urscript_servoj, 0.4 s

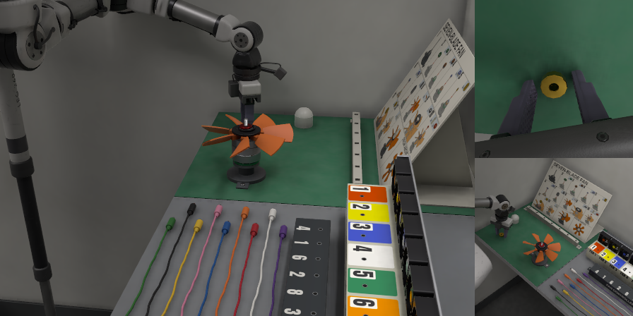R joints -79 100 106 96 82 74 -35, 686 288 838, 0 0 -100, 35 -94 0, 40. Torso joints 627. Base. Camera 909 -1207 1437, -15 90 -42, 99 16 -1
servoj([-1.3753, 1.7388, 1.8457, 1.6790, 1.4252, 1.2866, -0.6132])
rq_move(162)
set_torso([0.627])
set_base([0.000, 0.000, 0.0000])

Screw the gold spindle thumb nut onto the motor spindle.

rq_move(248)
